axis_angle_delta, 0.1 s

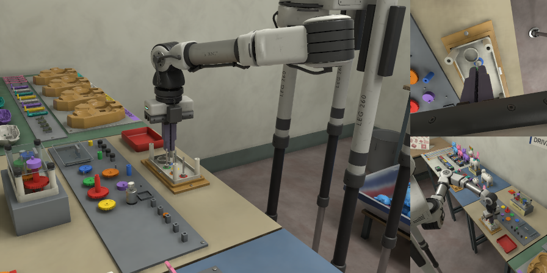R 621 -31 57, 0 0 -100, -100 9 0, 2. Base. Camera 1036 792 457, -50 -78 -38, -85 53 3

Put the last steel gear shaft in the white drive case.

position: 0.0 0.0 -0.9; gripper: 0.0
